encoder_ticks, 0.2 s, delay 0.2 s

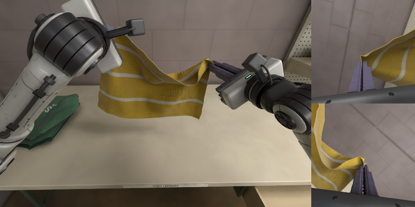R joints 39 33 -22 128 17 -66 -1, 605 -178 1182, 97 23 -9, 24 -80 55, 3. L joints 71 20 -45 116 1 -95 -20, 619 126 1275, 99 7 -9, -6 -37 -93, 2. Torso joints 358. Base. Head 0 34. Camera 159 0 1346, 83 0 -56, 0 -100 0
2491,2427,1801,3499,2239,1302,2035,3,2856,2273,1535,3364,2059,970,1822,2,358,0,0,2048,2048,2434

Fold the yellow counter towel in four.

2281,2342,1820,3514,2108,1492,2137,4,3020,2219,1532,3226,2145,917,1670,4,358,0,0,2048,2048,2434
